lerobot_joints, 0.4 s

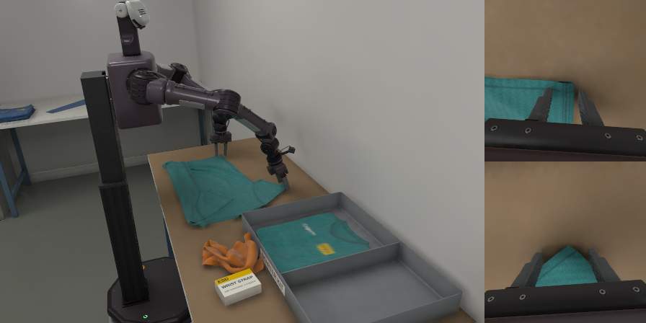R joints 78 21 -123 58 -39 -4 -47, 630 -183 822, 31 1 -95, 3 -100 0, 70. L joints 70 47 -105 83 -61 -8 36, 452 283 822, -6 0 -100, 100 2 -6, 39. Torso joints 836. Base. Camera 14 -1662 1645, 25 88 -40, 95 -30 -5
{"right_j1.pos": 77.9, "right_j2.pos": 20.5, "right_j3.pos": -122.7, "right_j4.pos": 58.4, "right_j5.pos": -38.9, "right_j6.pos": -4.1, "right_j7.pos": -46.9, "right_grip.pos": 63, "left_j1.pos": 70.1, "left_j2.pos": 47.4, "left_j3.pos": -105.5, "left_j4.pos": 82.7, "left_j5.pos": -61.0, "left_j6.pos": -7.7, "left_j7.pos": 36.2, "left_grip.pos": 36, "t1.pos": 836.0, "forward.pos": 0.0, "left.pos": 0.0, "turn_left.pos": 0.0}

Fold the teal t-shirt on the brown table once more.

{"right_j1.pos": 77.6, "right_j2.pos": 20.3, "right_j3.pos": -122.9, "right_j4.pos": 57.8, "right_j5.pos": -38.6, "right_j6.pos": -3.9, "right_j7.pos": -47.4, "right_grip.pos": 66, "left_j1.pos": 69.8, "left_j2.pos": 47.2, "left_j3.pos": -105.5, "left_j4.pos": 82.3, "left_j5.pos": -60.7, "left_j6.pos": -7.7, "left_j7.pos": 35.9, "left_grip.pos": 36, "t1.pos": 835.9, "forward.pos": -0.1, "left.pos": -0.2, "turn_left.pos": 0.0}
